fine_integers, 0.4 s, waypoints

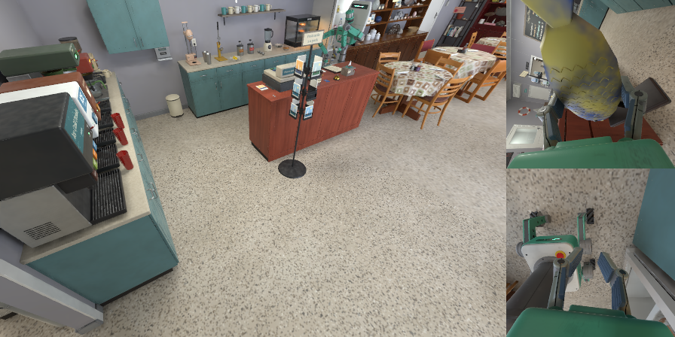R 221 -197 621, 0 0 -100, -26 -96 0, 28. L 471 169 983, 97 0 -23, -18 -62 -76, 83. Base. Camera 3845 2929 2044, -38 -63 -68, -85 52 -1
22094,-19650,62098,31111,-4174,16,2799,47086,16855,98314,-18991,9205,-15128,8270,0,0,0

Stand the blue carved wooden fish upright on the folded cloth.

22097,-19648,62097,31106,-4174,6,2801,47103,16822,98336,-18990,9207,-15126,7301,7791,-70,-17
